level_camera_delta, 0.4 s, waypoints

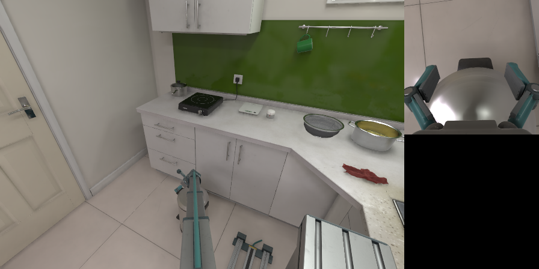R -169 1083 987, -51 80 32, 54 0 84, 96. Base. Head -62 32. Camera 1503, 0 53 85, 100 0 0

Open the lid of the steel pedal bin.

R484565519500499500500 E500501
